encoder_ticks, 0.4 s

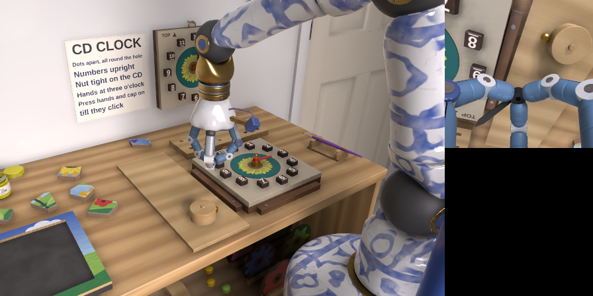R joints -73 12 -53 112 11 61 -64, 406 162 90, 1 1 -100, 20 98 1, 10, tips 0 -14 132, 11 6 131, -11 6 132. Torso joints 378. Base. Camera -166 559 489, 71 -53 -46, -58 -81 3
1222,2182,1440,3320,2175,2743,1322,10,0,-14,132,11,6,131,-11,6,132,378,0,0,2048

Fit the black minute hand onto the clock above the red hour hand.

1385,2152,1441,3346,2148,2740,955,0,0,-10,130,6,3,128,-5,3,128,379,0,0,2048
